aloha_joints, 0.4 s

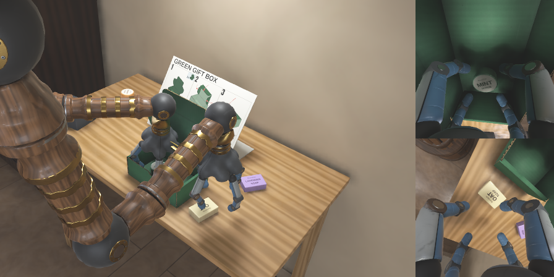R joints 34 8 -36 101 3 -104 15, 600 -262 117, 6 -3 -100, 98 -21 7, 99, tips 0 -59 179, 59 0 179, 0 60 179, -60 0 179. L joints 11 25 -55 74 10 -92 86, 640 30 36, 9 17 -98, -71 -68 -18, 94, tips 0 57 179, 57 0 179, 1 -56 178, -57 0 179. Torso joints 576. Base. Camera -106 -717 943, 65 47 -60, 62 -78 7
[0.187, 0.439, -0.967, 1.299, 0.167, -1.604, 1.501, 0.48, 0.000, 0.057, 0.179, 0.057, 0.000, 0.179, 0.001, -0.056, 0.178, -0.057, 0.000, 0.179, 0.587, 0.139, -0.626, 1.768, 0.052, -1.815, 0.261, 0.51, 0.000, -0.059, 0.179, 0.059, 0.000, 0.179, 0.000, 0.060, 0.179, -0.060, 0.000, 0.179, 0.576, 0.000, 0.000, 0.000]

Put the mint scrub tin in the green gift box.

[0.259, 0.403, -0.966, 1.343, 0.136, -1.614, 1.441, 0.45, 0.000, 0.054, 0.179, 0.054, 0.000, 0.179, 0.000, -0.053, 0.178, -0.054, 0.000, 0.179, 0.587, 0.139, -0.626, 1.767, 0.052, -1.815, 0.262, 0.51, 0.000, -0.060, 0.178, 0.060, 0.000, 0.179, 0.000, 0.059, 0.178, -0.059, 0.000, 0.178, 0.576, 0.000, 0.000, 0.000]
